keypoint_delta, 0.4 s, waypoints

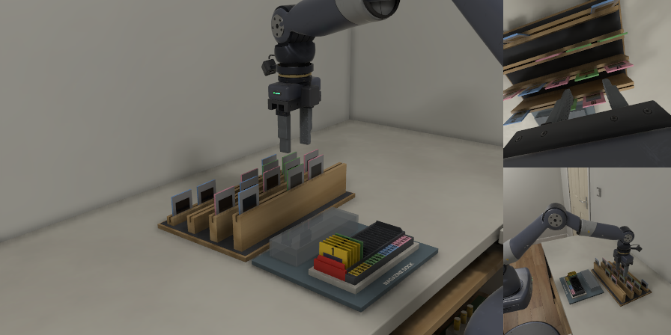R 75 322 1062, 0 100 0, 63 0 77, 56. Base. Camera 458, -1 33 94, 100 3 0

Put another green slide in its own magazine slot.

R499542502499500502500499501 B500500500
